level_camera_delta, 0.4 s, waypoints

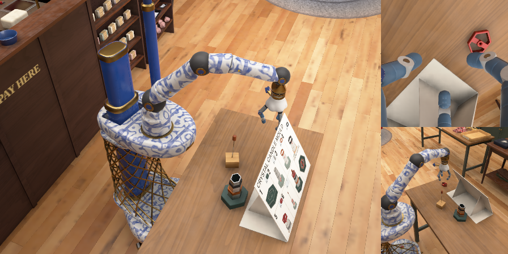R 333 1237 1352, -2 100 1, 98 2 -20, 64, tips 0 -40 146, 35 20 147, -34 20 147. Base. Camera 1387, -2 68 73, 100 3 0

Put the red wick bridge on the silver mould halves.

R575571525500496498501t500500500i500500500m500500500 B500500500
